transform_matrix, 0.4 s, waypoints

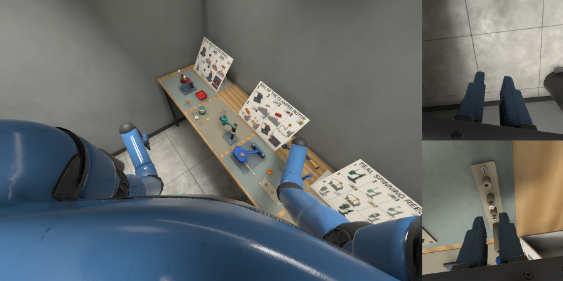R 466 -428 70, -25 -27 -93, 73 -68 0, 19. L 381 496 132, 0 0 -100, -50 86 0, 23. Base. Camera 94 14 936, 47 10 -88, 21 -98 0
right matrix: 0.630 0.734 -0.254 0.466 0.682 -0.679 -0.271 -0.428 -0.371 -0.003 -0.928 0.070; gripper: 0.019
left matrix: -0.865 -0.502 0.004 0.381 -0.502 0.865 0.001 0.496 -0.004 -0.001 -1.000 0.132; gripper: 0.023
base: 0.000 0.000 0.000

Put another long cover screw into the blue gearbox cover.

right matrix: 0.628 0.735 -0.254 0.464 0.684 -0.678 -0.271 -0.433 -0.371 -0.003 -0.929 0.041
